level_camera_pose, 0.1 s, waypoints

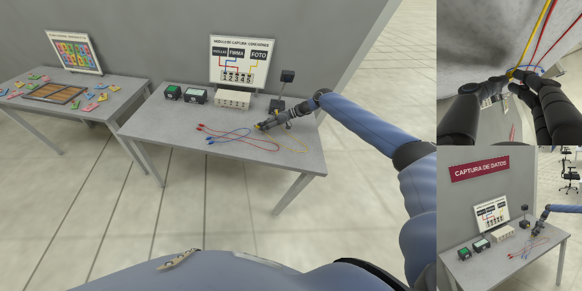R 271 689 741, -80 59 10, -40 -39 -83, 1, tips 0 -12 176, 15 15 179, -15 8 177. Base. Camera 740, 0 77 64, 100 0 0
R568672435420559510460461417001t500500500i500500500m500500500 B500500500

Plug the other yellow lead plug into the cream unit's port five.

R565668437423558527450472418000t500503499i500495498m500499500
